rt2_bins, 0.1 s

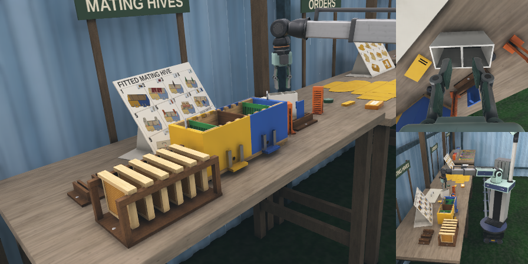R 576 -502 134, 0 0 -100, -97 22 0, 34. Camera 1206 748 408, -19 -93 -31, -97 23 -10

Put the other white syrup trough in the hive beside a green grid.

0 128 129 121 127 128 127 165
